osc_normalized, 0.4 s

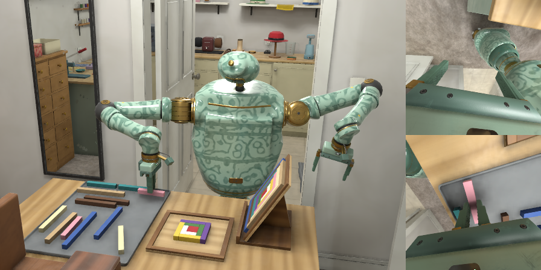R 338 -333 48, 0 0 -100, 98 -19 0, 16. L 259 361 111, -22 -15 -96, -21 -96 19, 110. Base. Camera 1842 -63 806, -94 -5 -33, -6 100 2

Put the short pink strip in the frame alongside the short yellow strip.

[0.388, 0.213, 0.151, 0.001, 0.000, 0.011, 0.83, 0.000, 0.000, 0.000, 0.000, 0.000, 0.000, -1.00, 0.000, 0.000, 0.000]
